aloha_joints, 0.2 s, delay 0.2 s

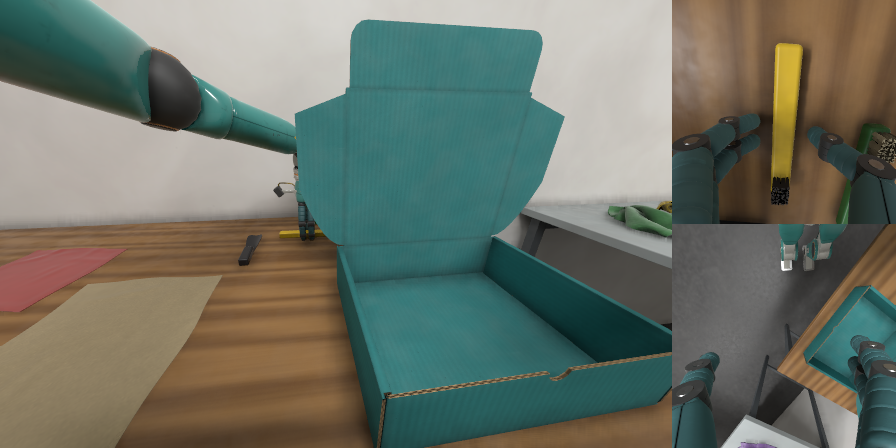R joints 102 61 -50 113 117 -110 -7, 344 -141 1176, 0 0 -100, 0 100 0, 126, tips 0 -75 146, 12 74 147, -12 74 147. L joints 63 63 -63 43 -89 75 43, 523 545 818, 0 1 -100, 62 78 1, 47, tips 0 33 146, 12 -32 147, -12 -32 147. Torso joints 483. Base. Head 46 22. Camera 173 67 1076, 64 67 -38, 72 -69 0
[1.108, 1.105, -1.108, 0.755, -1.561, 1.316, 0.755, 0.37, 0.000, 0.033, 0.146, 0.012, -0.032, 0.147, -0.012, -0.032, 0.147, 1.789, 1.058, -0.873, 1.974, 2.039, -1.925, -0.124, 1.00, 0.000, -0.075, 0.146, 0.012, 0.074, 0.147, -0.012, 0.074, 0.147, 0.483, 0.000, 0.000, 0.000, 0.803, 0.385]

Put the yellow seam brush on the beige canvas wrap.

[1.108, 1.105, -1.108, 0.755, -1.561, 1.316, 0.755, 0.26, 0.000, 0.023, 0.146, 0.012, -0.024, 0.147, -0.012, -0.024, 0.147, 1.789, 1.058, -0.873, 1.973, 2.039, -1.924, -0.124, 1.00, 0.000, -0.075, 0.146, 0.012, 0.074, 0.147, -0.012, 0.074, 0.147, 0.483, 0.000, 0.000, 0.000, 0.800, 0.385]
